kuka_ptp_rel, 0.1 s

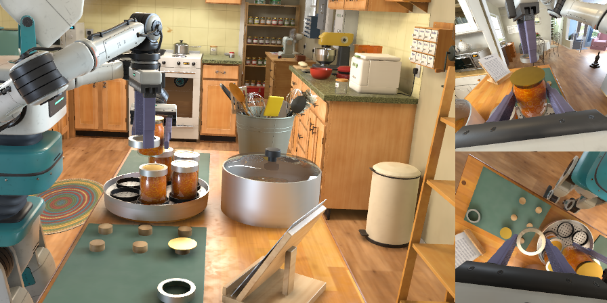R joints 123 52 -94 105 116 -107 -142, 400 -251 245, 0 -1 -100, -30 95 -1, 73. L joints 99 38 -103 113 -33 18 -57, 406 -105 200, 0 -94 -34, -100 -1 1, 72. Torso joints 387. Camera 496 -1515 561, 8 96 -26, 100 -7 5

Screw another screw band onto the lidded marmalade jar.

R: PTP_REL {A1 0.84, A2 -3.87, A3 0.97, A4 -2.42, A5 1.73, A6 -0.51, A7 -1.74}
R: GRIP(62.8)
L: PTP_REL {A1 0.10, A2 0.05, A3 0.04, A4 0.02, A5 0.05, A6 0.07, A7 0.06}
L: GRIP(61.5)
SET_torso({t1 -0.9})
